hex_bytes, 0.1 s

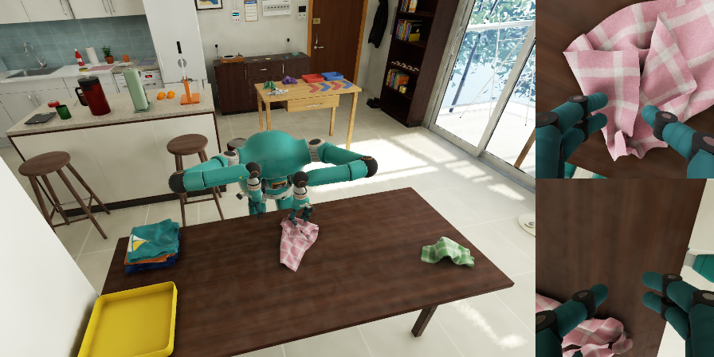R -90 857 948, 0 100 0, -37 0 93, 33, tips 0 -25 145, 12 25 147, -12 25 147. L 110 905 935, 1 100 0, -80 1 -60, 34, tips 0 26 145, 12 -25 147, -12 -25 147. Base. Camera 959, -3 58 82, 100 5 0

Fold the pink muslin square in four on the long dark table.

800800800800800800BB98008008008008008008008008007DE7F3849800800800BAF800800800800800800800800800800800800
